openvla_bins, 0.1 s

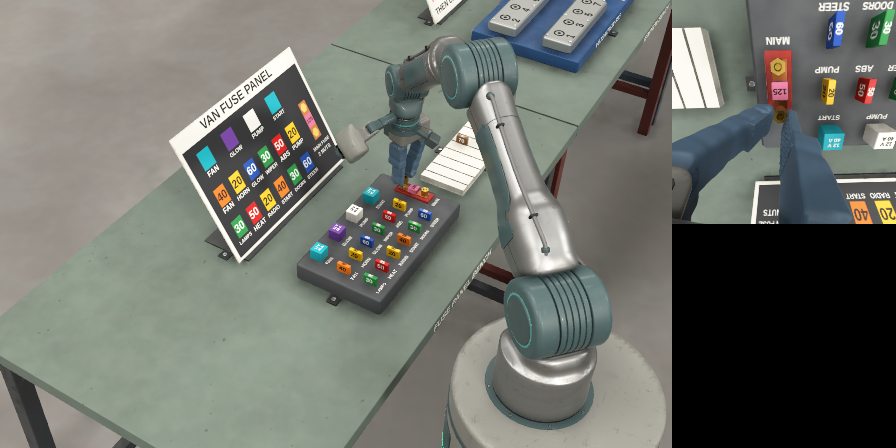R 141 -103 2005, -1 75 67, -77 42 -49, 14. Base. Camera 1346, 0 -74 -67

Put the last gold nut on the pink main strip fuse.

128 128 130 129 143 141 32 128 128 128
